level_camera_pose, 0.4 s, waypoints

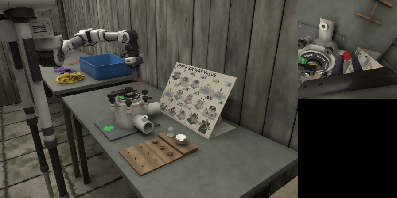R -74 346 1205, 13 99 -6, 45 0 89, 24. Base. Camera 1310, -1 37 93, 100 3 0
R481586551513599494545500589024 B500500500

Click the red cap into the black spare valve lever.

R470574525513599493545500589014
